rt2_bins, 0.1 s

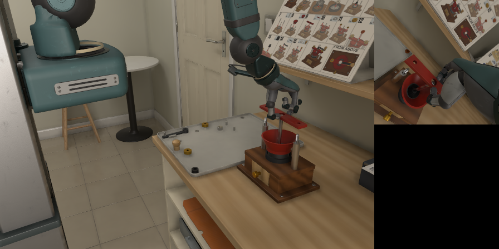R 550 -110 194, 4 -12 -99, 99 -10 5, 13, tips 18 27 107, 18 65 108, 6 45 63. Base. Camera -37 -667 525, 42 81 -40, 88 -48 -4

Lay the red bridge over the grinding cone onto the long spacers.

0 128 128 125 128 128 128 255 128 128 128 128 128 128 128 128 128 128 128 128
